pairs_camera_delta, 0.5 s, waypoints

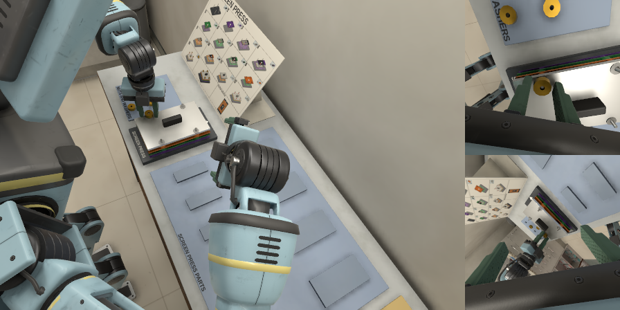R -20 -14 644, -30 -16 94, -26 96 8, 110. L -256 -129 902, -10 54 83, 99 2 11, 32. Base. Camera 1631, 10 -54 -83

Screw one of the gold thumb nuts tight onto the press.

R: position x=+0 y=+0 z=+0 | L: position x=+0 y=+0 z=+0 rotation rx=+0.1 ry=-0.6 rz=-1.0 grip=-12 | base forward=+0 left=+0 turn_left=+0.0
